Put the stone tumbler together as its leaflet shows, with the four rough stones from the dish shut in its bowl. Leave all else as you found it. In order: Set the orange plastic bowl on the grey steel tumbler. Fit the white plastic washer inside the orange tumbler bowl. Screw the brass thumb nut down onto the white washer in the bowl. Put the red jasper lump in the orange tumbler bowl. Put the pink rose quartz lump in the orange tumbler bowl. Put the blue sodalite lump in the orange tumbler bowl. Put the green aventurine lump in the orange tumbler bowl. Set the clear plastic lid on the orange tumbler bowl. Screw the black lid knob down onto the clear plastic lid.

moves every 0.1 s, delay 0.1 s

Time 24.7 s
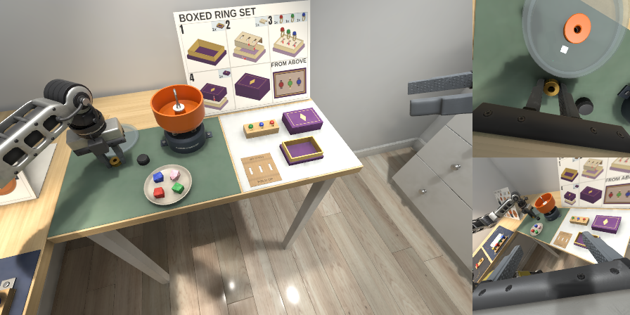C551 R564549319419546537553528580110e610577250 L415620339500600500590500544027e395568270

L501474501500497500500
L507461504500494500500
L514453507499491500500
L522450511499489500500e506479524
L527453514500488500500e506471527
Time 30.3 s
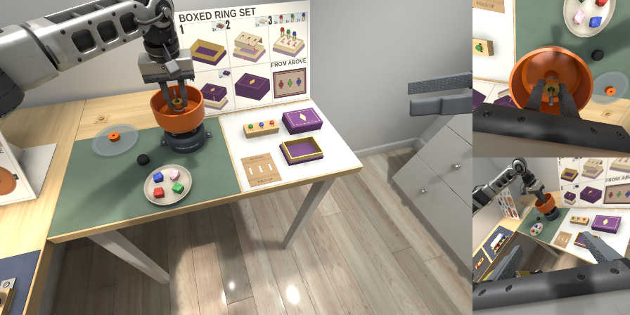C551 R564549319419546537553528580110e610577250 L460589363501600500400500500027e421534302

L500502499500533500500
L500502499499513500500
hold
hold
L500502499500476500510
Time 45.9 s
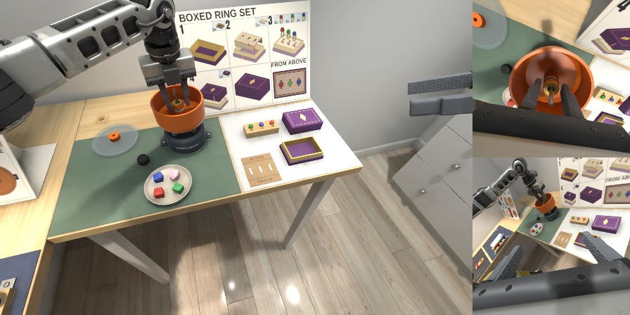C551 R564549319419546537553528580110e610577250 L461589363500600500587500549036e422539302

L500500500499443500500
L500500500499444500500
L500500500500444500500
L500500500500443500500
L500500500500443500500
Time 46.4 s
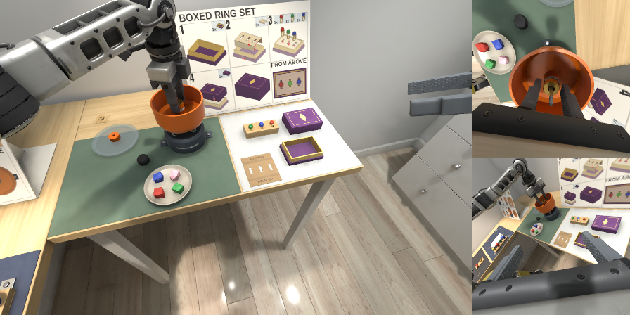C551 R564549319419546537553528580110e610577250 L461589363500600500502500600036e422540302

L500500500500447500500e502507499
L500500500500466500500
hold
L500500500
hold
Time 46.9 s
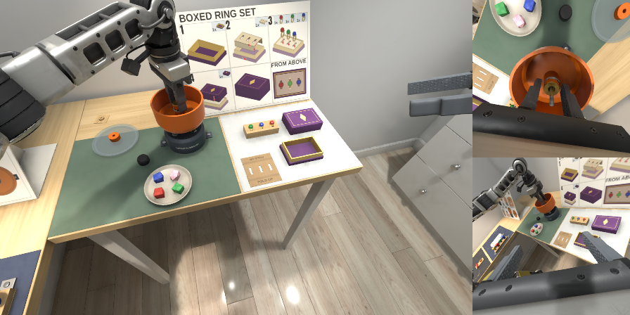C551 R564549319419546537553528580110e610577249 L461589363500600500435500576036e423543302

L500500500500504500464
L500500500500523500500
L500500499500544500500
L500500499500555500500
L500500499500556500500
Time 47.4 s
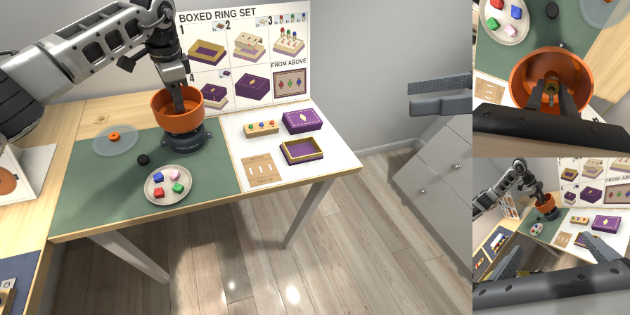C551 R564549319419546537553528580110e610577249 L461589363500600500463500593027e423542302

L500500500500556500500
L500500500500557500500
L500500500500557500500
L500500500500557500500
L500500500500557500500
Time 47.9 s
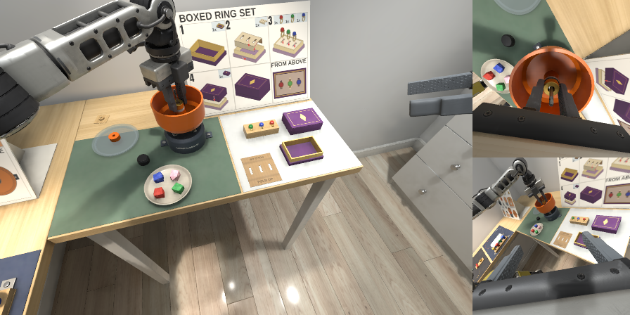C551 R564549319419546537553528580110e610577249 L461589363500600500569500572027e422539302

L500500500500557500500
L501500500500557500500
L501500500500557500500
L501500500500557500500
L501500500500556500500
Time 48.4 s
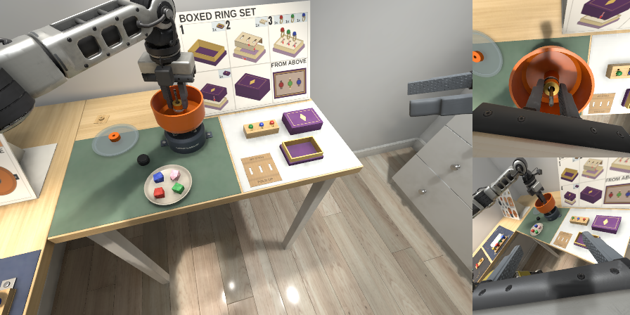C551 R564549319419546537553528580110e610577249 L461589363500600500599500487027e422538302

L501500500500556500500
L501500500500557500500
L501500500500557500500
L501500500500557500500
L501500500500557500500
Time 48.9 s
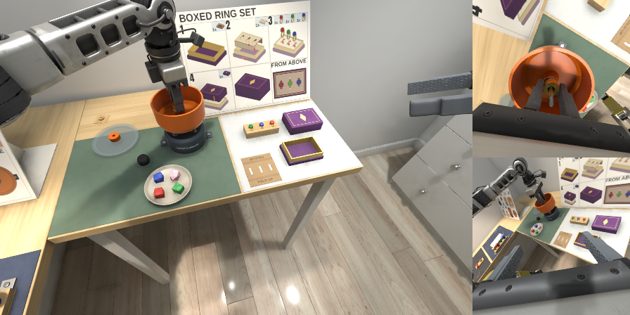C551 R564549319419546537553528580110e610577249 L460589363500600500530500405027e421536302

L501500500500557500500
L501500500500557499500
L501500500500557499500
L501500499500557500500
L501500499500557500500
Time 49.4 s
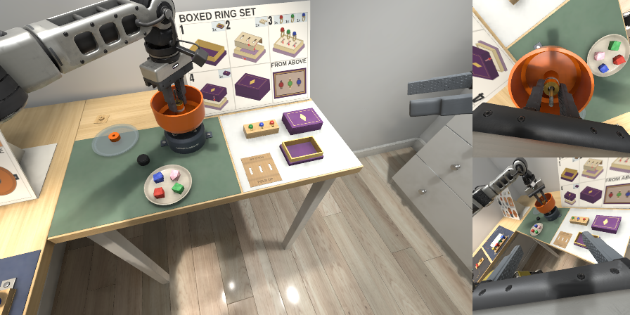C551 R564549319419546537553528580110e610577249 L460590363500600500441500419027e421535302

L501500499500557500500
L501500499500557500500
L501500499500557500500
L501500499500553500500
L501500499500534500500
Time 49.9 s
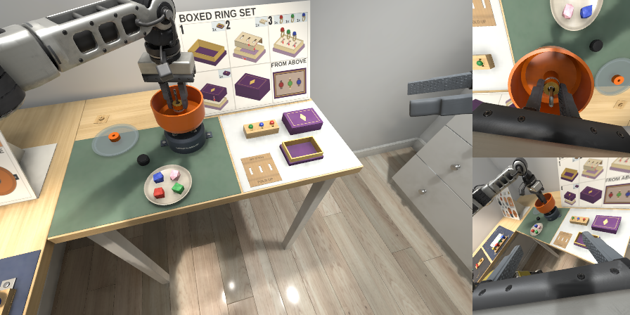C551 R564549319419546537553528580110e610577249 L461590363500600500401500510027e421534302

hold
hold
hold
L501500499500477500510
L501500499500454500509
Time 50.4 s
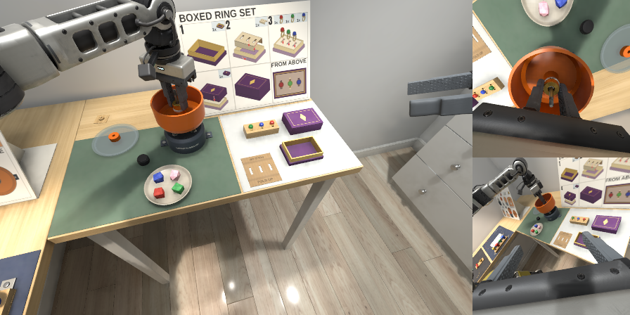C551 R564549319419546537553528580110e610577249 L461590363500600500408500539027e421534302

L500500500500443500500
L499500500500443500500
L499500500500443500500
L500500500500443500500
L500500500500443500500
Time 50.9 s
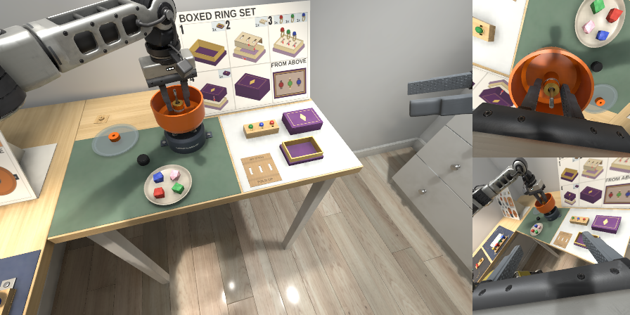C551 R564549319419546537553528580110e610577249 L461590363500600500420500440036e421535302

L500500500500444500500
L500500500500444500500
L500500500500443500500
L500500500500443500500
L500500500500443500500
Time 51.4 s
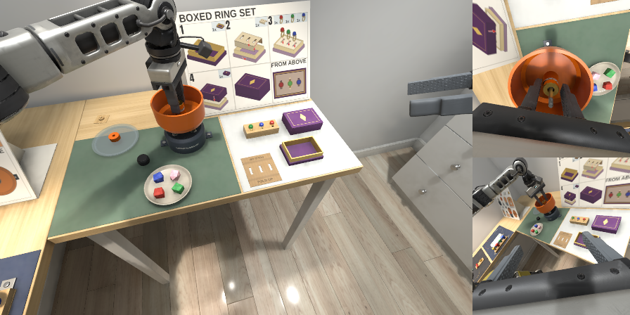C551 R564549319419546537553528580110e610577249 L461590363500600500501500400036e421536302

L500500500500443500500
L500500500500444500500
L500500500500444500500e500505499
L500500500500443500500
L500501500500443500500
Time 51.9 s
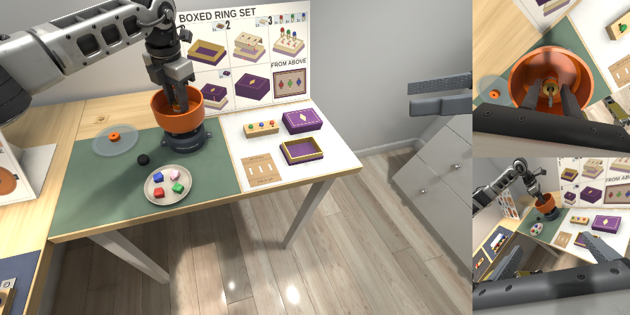C551 R564549319419546537553528580110e610577249 L461589363500600500587500450036e422537302

L500500500500443500500
L500500500500443500500
L500500500500444500500
L500500500500444500500
L500500500500443500500
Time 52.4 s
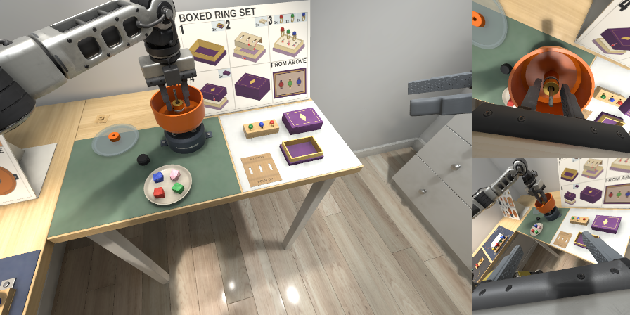C551 R564549319419546537553528580110e610577250 L461589363500600500587500549036e422539302

L500500500500443500500
L500500500500444500500
L500500500499444500500
L500500500499443500500
L500500500500443500500
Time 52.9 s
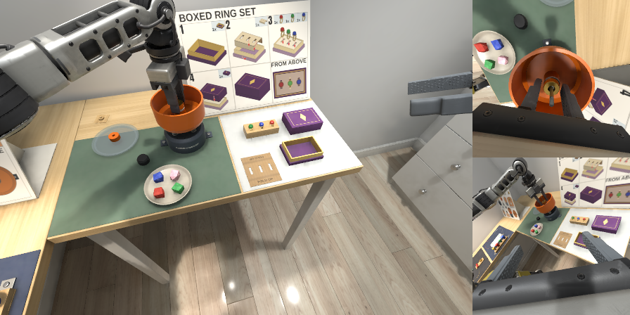C551 R564549319419546537553528580110e610577250 L461589363500600500502500600036e422540302

L500500500500447500500
L499500500500466500500
hold
L500500500500498500500
hold
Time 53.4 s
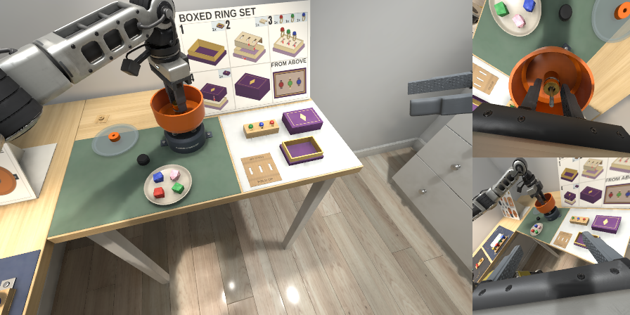C551 R564549319419546537553528580110e610577250 L461589363500600500435500576036e422541302

hold
L500500500500523500464
L500500500500545500500
L500500500500553500500
L500500499500554500500
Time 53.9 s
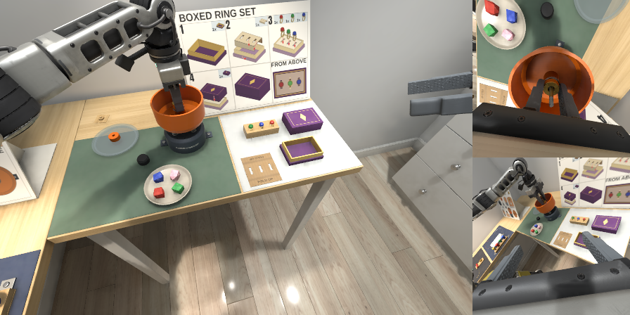C551 R564549319419546537553528580110e610577250 L461589363500600500471500596027e422541302

L500500500500554500500
L500500500500554500500
L500500500500555500500
L500500500500555500500
L500500500500554500500
